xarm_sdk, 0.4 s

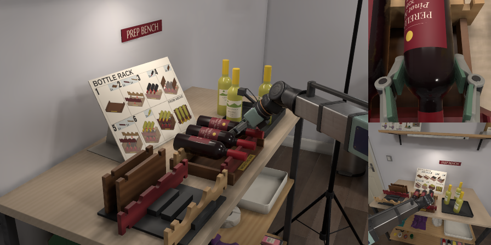R 705 -422 70, 71 0 -70, 0 -100 0, 59. Camera 244 817 642, 43 -82 -38, -88 -47 0
arm.set_servo_cartesian([705.3, -421.8, 70.3, -180.0, -45.2, 0.2])
arm.set_gripper_position(520)

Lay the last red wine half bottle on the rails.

arm.set_servo_cartesian([704.3, -421.8, 65.1, -180.0, -45.8, 0.2])
arm.set_gripper_position(433)
